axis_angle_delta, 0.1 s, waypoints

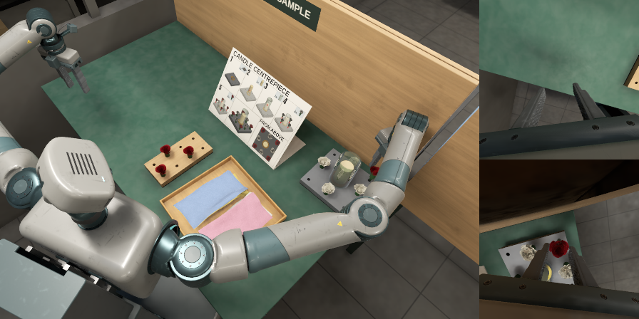R 655 -650 112, 0 1 -100, -73 -68 0, 44. L 487 471 239, 0 0 -100, 0 -100 0, 61. Base. Camera -76 -408 1078, 50 20 -84, 39 -92 1

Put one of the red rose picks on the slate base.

right position: -0.1 0.1 -0.6; gripper: 4.2
left rotation: -0.02 0.47 -0.88 0.6
base: 0.0 0.0 0.0
